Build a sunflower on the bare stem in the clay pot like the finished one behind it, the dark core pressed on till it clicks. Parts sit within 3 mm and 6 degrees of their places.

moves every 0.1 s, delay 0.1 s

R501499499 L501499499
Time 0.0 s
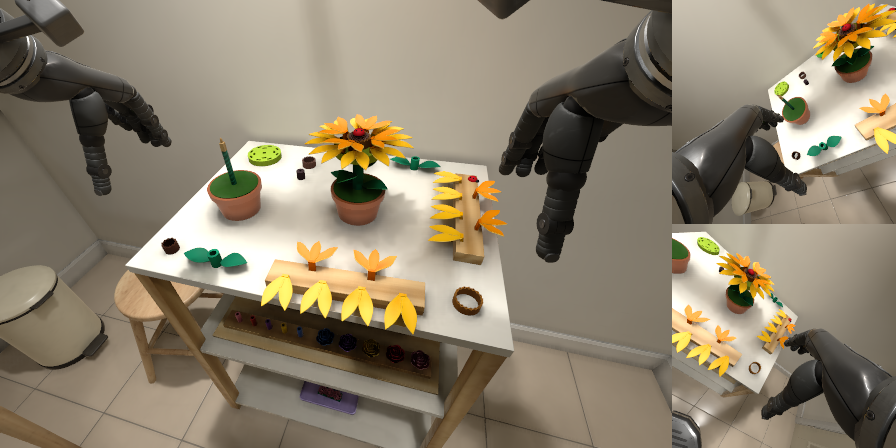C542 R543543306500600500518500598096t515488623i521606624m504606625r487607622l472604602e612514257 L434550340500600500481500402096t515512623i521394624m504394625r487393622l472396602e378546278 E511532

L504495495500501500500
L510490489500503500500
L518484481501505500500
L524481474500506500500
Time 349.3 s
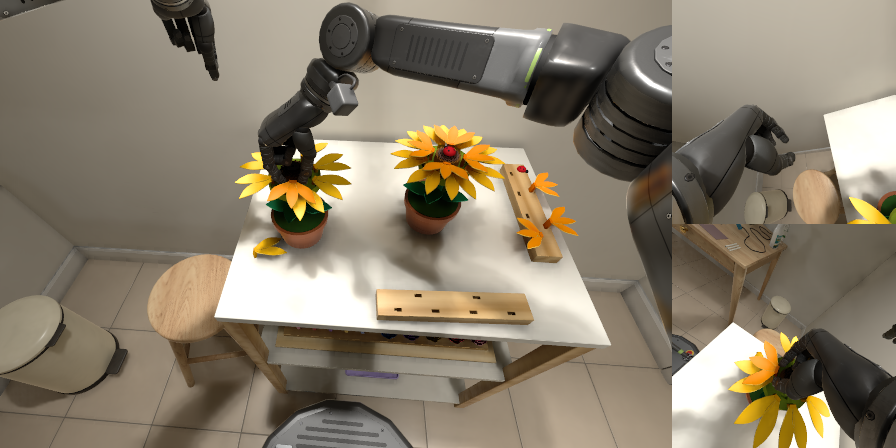C553 R483590345503600492400503499009t515530625i515563626m506544574r490540566l479539560e569535308 L449565387500600500526500404008t515469625i516437626m507456574r490459566l479461559e404521301 E505549

hold
hold
hold
hold
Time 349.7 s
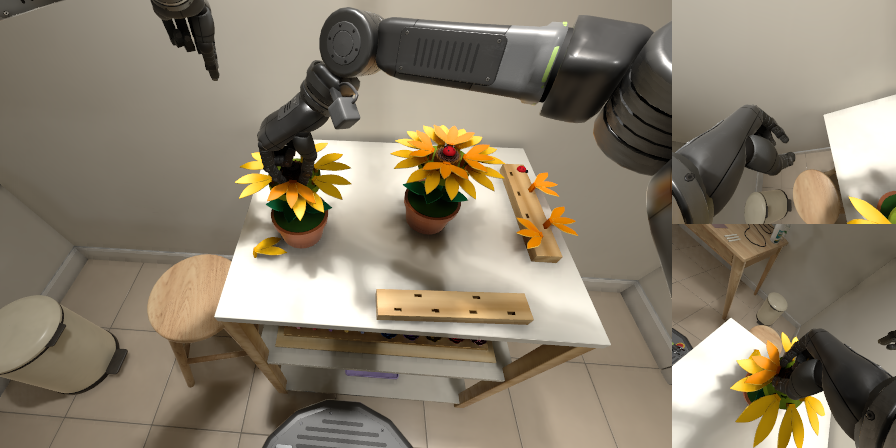C553 R483590344503600499400503499009t515530625i515563626m506544574r490540566l479539560e571534307 L449565387500600500526500404008t515469625i516437625m507456574r490459566l479461559e404521302 E505549

hold
hold
R501499499
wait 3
R501499498
R501499497
R502499497
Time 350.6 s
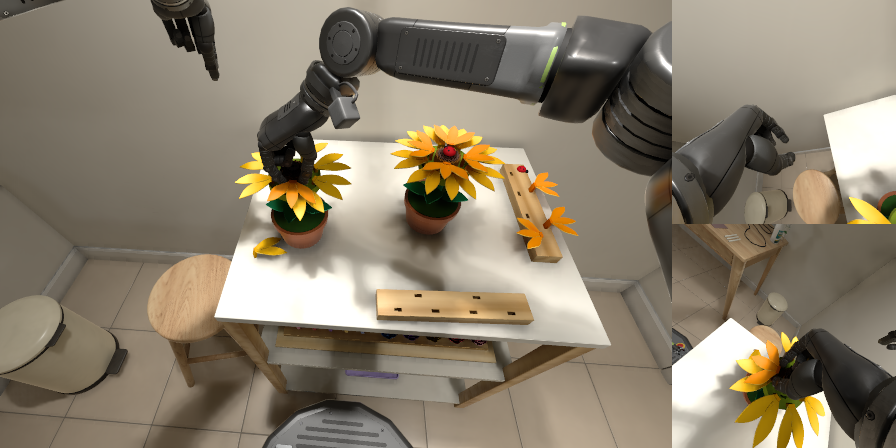C553 R483590344503600498400503499009t515530625i515563626m506544574r490540566l479539560e571534307 L449565387500600500526500404008t515469625i516437626m507456574r490459566l479461559e404521301 E505549

R502499497
R501499498
hold
Rt500505500i500496500
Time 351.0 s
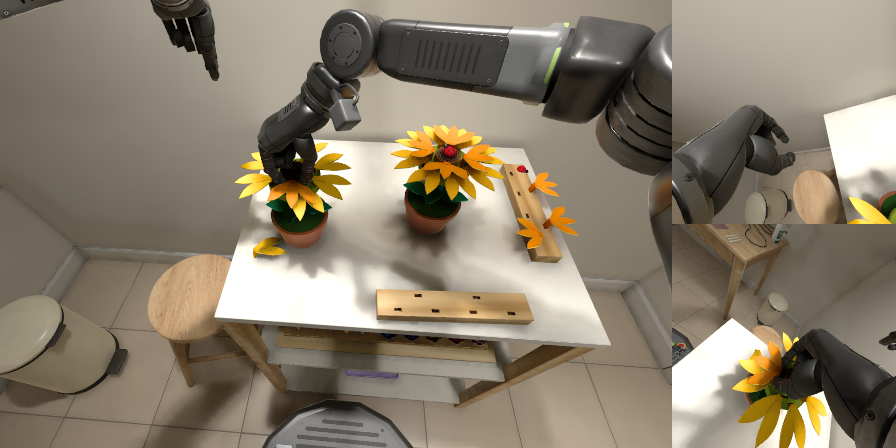C553 R483590343503600498400503499009t515530625i515563626m506544574r490540566l479539560e572533307 L449565387500600500526500404008t515469625i516437625m507456574r490459566l479461559e404521302 E505549

Rt501507500i501494500
Rt500503499i500497499
Rt500504499i500497499m500500499r500500499l500500499
Rr500500498
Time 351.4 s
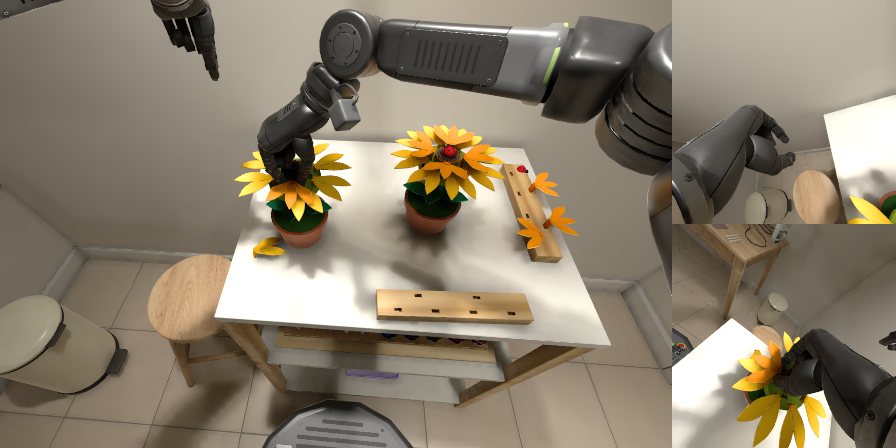C553 R483590343503600498400503499003t515534625i516560625m506544574r490540566l479539560e572534307 L449565387500600500526500404008t515469625i516437626m507456574r490459566l479461559e404521301 E505549

Rm500499498l500500498
hold
R501498499r500501499
R501497498m500500499
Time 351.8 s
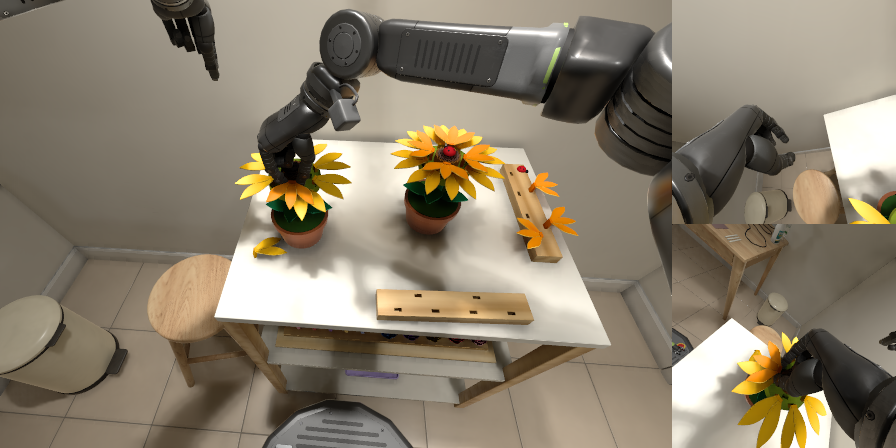C553 R483590343503600498400503499001t515535625i516559625m506543572r490540564l479539558e572534307 L449565387500600500526500404008t515469625i516437626m507456574r490459566l479461559e404521301 E505549

R501495498
R501494498
R502492498
R502491497
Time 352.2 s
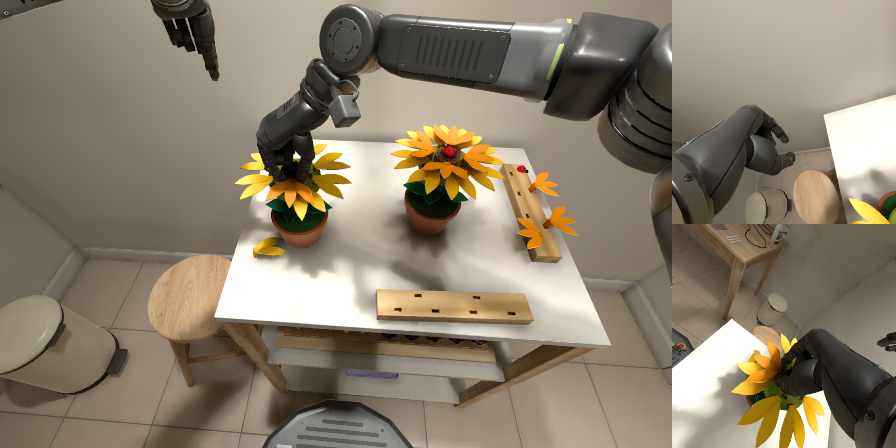C553 R483589343503600498400503499001t515535625i516559625m506544572r490541564l479539558e572533307 L449565387500600500526500404008t515469625i516437625m507456574r490459566l479461559e404521301 E505549

R502489496e500491497
R501488496
R501491497
hold
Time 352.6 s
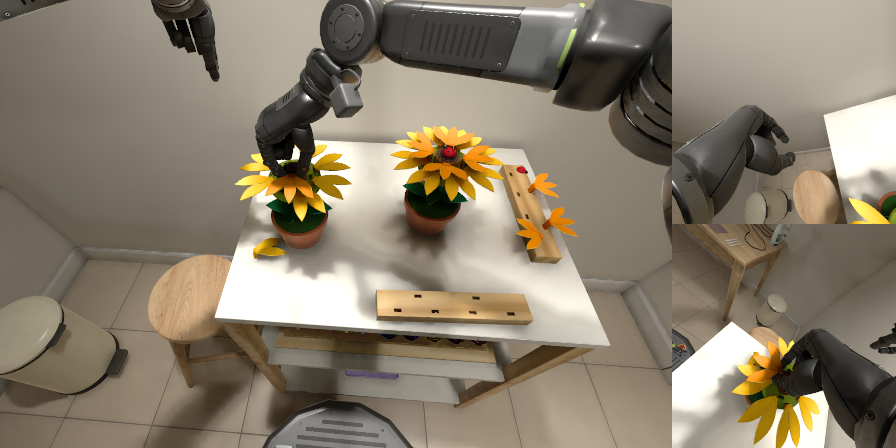C553 R483585342503600499400503499001t515535625i516559625m506544572r490541564l479539558e572530306 L449566387500600500526500404008t515469625i516437626m507456574r490459566l479461559e404521302 E505549

hold
hold
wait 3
L484503496
L468508493
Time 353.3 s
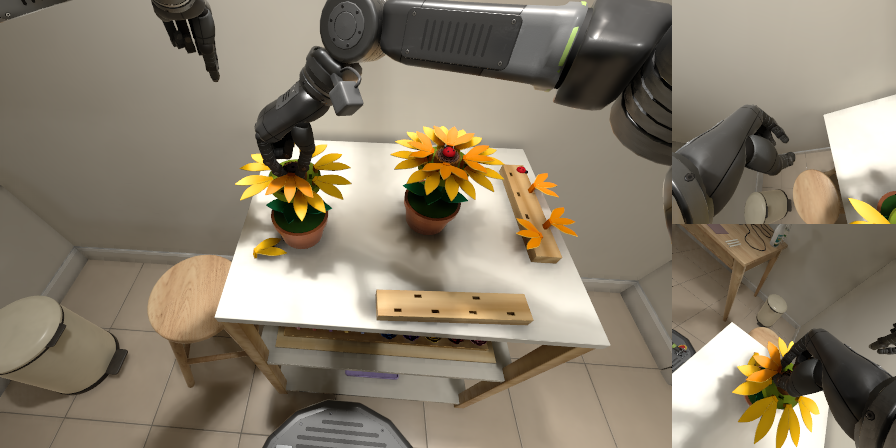C553 R484585342503600498400503499001t515535625i516559625m506544572r490541564l479539558e572530306 L449566387500600500526500404008t515469625i516437626m507456574r490459566l479461559e404521302 E505549

L457511492
L458511491
L458510492
L459510492
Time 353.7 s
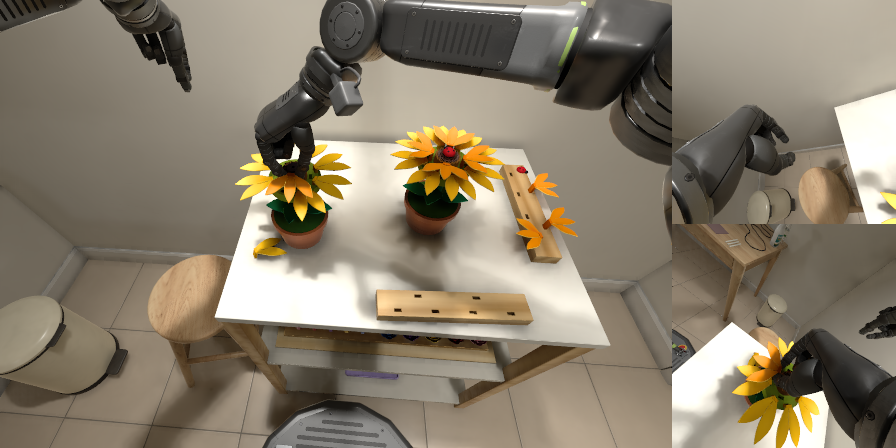C553 R484585342503600498400503499001t515535625i516559625m506544572r490541564l479539558e572530306 L434570384500600500526500404008t515469625i516437626m507456574r490459566l479461559e394526296 E505549

L459510492e479509481
L462510492
L476505494
hold
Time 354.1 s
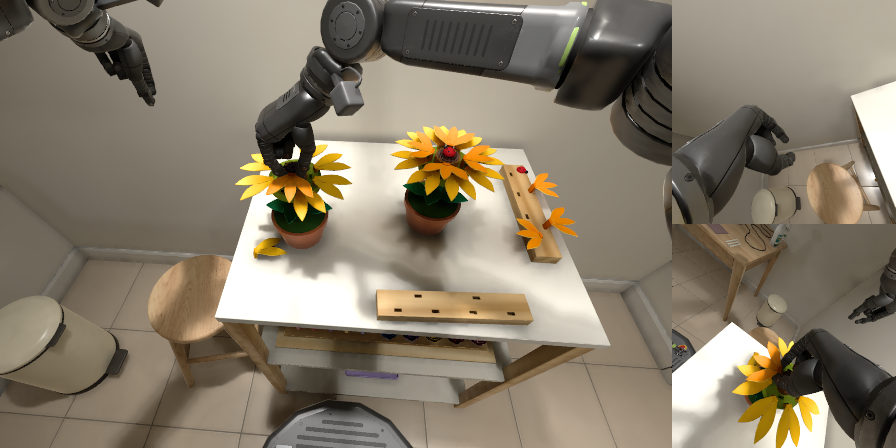C553 R484585342503600498400503499001t515535625i516559625m506544572r490541564l479539558e573530306 L417574382500600500526500404008t515469625i516437626m507456574r490459566l479461559e385530288 E505549

hold
hold
hold
hold
